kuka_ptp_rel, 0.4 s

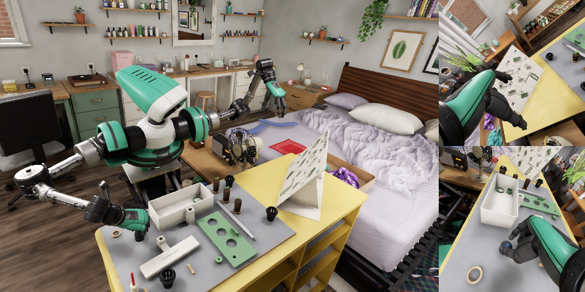R joints 84 75 -63 106 124 -81 -39, 440 -239 873, -30 8 -95, 27 96 0, 9, tips 15 30 124, 16 64 125, 6 44 74, -10 40 66, -22 39 60. L joints 34 93 41 98 96 -112 11, 369 469 1167, 0 0 -100, -100 0 0, 96, tips 15 12 123, 24 -105 124, 6 -106 125, -10 -40 66, -21 -39 59. Torso joints 137. Base. Camera 1116 -424 1583, -69 54 -48, 59 80 6

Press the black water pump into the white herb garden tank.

R: PTP_REL {A1 -1.61, A2 0.01, A3 -0.60, A4 -0.06, A5 -0.74, A6 1.51, A7 -1.31}
